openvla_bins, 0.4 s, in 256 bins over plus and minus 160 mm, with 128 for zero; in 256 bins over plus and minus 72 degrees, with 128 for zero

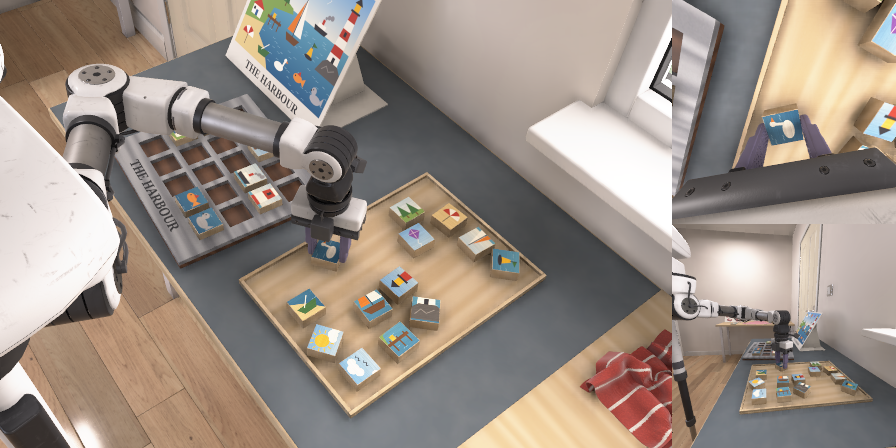R -13 44 1208, -2 65 76, 95 25 -18, 44. Base. Camera 982, 3 -64 -76

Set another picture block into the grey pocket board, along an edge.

126 109 108 128 129 131 79 128 128 128
